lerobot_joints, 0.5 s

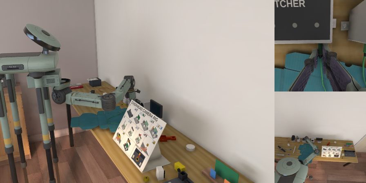R joints 37 86 -79 98 82 -96 -132, 767 112 48, 13 3 -99, 22 -98 0, 10. Torso joints 581. Base. Camera 363 -1717 796, 22 92 -31, 97 -24 0
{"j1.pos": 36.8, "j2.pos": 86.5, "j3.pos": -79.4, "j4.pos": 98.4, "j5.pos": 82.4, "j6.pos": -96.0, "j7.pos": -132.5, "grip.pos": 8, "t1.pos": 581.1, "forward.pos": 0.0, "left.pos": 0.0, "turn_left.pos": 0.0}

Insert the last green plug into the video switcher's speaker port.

{"j1.pos": 35.6, "j2.pos": 86.3, "j3.pos": -79.5, "j4.pos": 96.1, "j5.pos": 81.0, "j6.pos": -94.8, "j7.pos": -133.8, "grip.pos": 0, "t1.pos": 580.8, "forward.pos": -0.2, "left.pos": 0.0, "turn_left.pos": 0.0}
